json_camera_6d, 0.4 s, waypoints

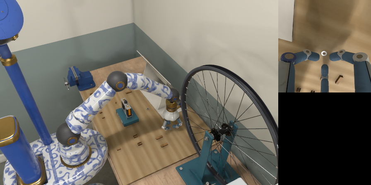R 184 203 1427, 3 75 65, 26 63 -74, 26, tips 0 -22 132, 18 10 133, -18 11 133. Base. Camera 1140, -4 -75 -66
{"arm": {"position": [0.184, 0.203, 1.427], "rotation": [0.966, -0.193, 0.171, 0.256, 0.627, -0.736], "gripper": 0.026, "thumb": [0.000, -0.022, 0.132], "index": [0.018, 0.010, 0.133], "middle": [-0.018, 0.011, 0.133]}, "base": [0.000, 0.000, 0.000]}

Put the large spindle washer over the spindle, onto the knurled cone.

{"arm": {"position": [0.184, 0.223, 1.448], "rotation": [0.966, -0.196, 0.167, 0.254, 0.627, -0.736], "gripper": 0.026, "thumb": [0.000, -0.021, 0.132], "index": [0.018, 0.010, 0.133], "middle": [-0.018, 0.011, 0.133]}, "base": [0.000, 0.000, 0.000]}
